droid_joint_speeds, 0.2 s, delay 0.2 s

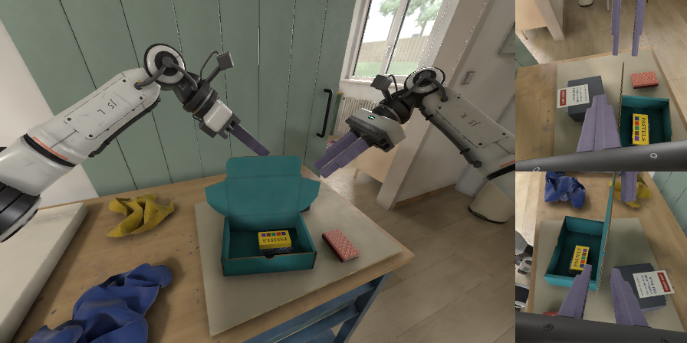R joints 84 40 -51 63 -68 101 -61, 555 -190 223, -2 70 -71, 100 4 1, 30. L joints 92 19 -61 72 -82 77 -20, 579 -42 260, 19 -68 -71, -96 -27 0, 0. Torso joints 258. Base. Camera 160 -5 451, 86 -5 -51, -6 -100 0

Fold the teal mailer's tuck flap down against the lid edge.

[-0.22, -0.04, -0.04, 0.29, -0.06, -0.29, 0.11, 0.86, -0.01, 0.01, 0.00, 0.04, -0.01, -0.01, 0.03, 1.00, 0.000, 0.000, 0.000, 0.00]
